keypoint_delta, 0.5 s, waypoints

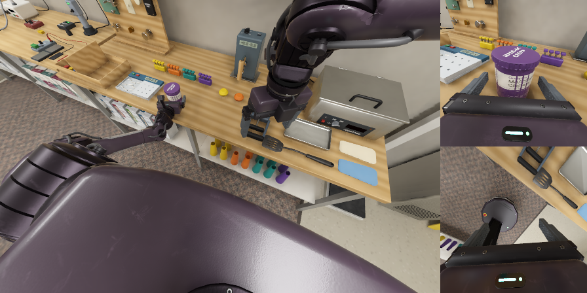R 120 314 232, 0 100 0, 97 0 24, 110. L -261 589 645, 2 19 98, 100 0 -2, 110. Camera 633, 0 87 49, 100 0 0

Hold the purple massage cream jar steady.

R500500500 L500504520461499500541500499
